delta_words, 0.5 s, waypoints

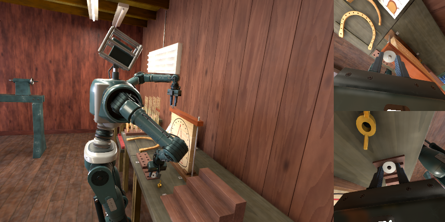R -33 625 1057, -19 87 46, -94 -1 -35, 34. L 70 223 1443, 0 100 0, 76 0 -65, 32. Base. Camera 653, 2 19 98, 100 -8 0

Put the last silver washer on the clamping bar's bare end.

R right 15 up 53 near 10 tipnear 2 tipright 1 close 33 L down 15 close 32
